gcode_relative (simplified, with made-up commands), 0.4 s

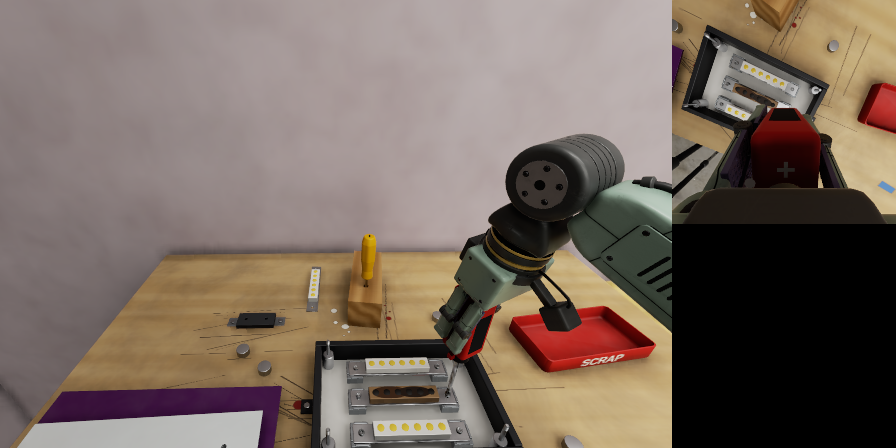R 556 -187 180, 20 8 -98, 42 -91 1, 41. Base. Camera 246 -1 514, 88 -1 -48, -1 -100 0

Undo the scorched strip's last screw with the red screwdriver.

G91 G1 X-0.3 Y0.2 Z10.0 A0.3 B-0.2 C2.0 S29.8
